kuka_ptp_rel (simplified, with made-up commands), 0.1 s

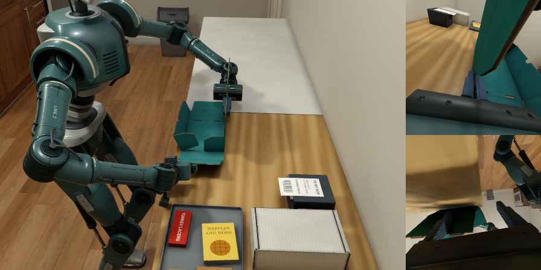R joints 44 72 -75 103 141 -50 73, 364 -197 883, -1 88 -48, -99 -7 -11, 100. L joints 55 53 -78 85 -33 50 -96, 479 135 910, 7 -93 -36, -100 -7 0, 2. Torso joints 421. Base. Camera 607 -1213 1673, -13 83 -54, 99 16 0

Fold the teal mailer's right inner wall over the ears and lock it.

R: PTP_REL {A1 0.15, A2 1.08, A3 0.43, A4 2.57, A5 -0.37, A6 1.70, A7 0.56}
L: GRIP(0.0)
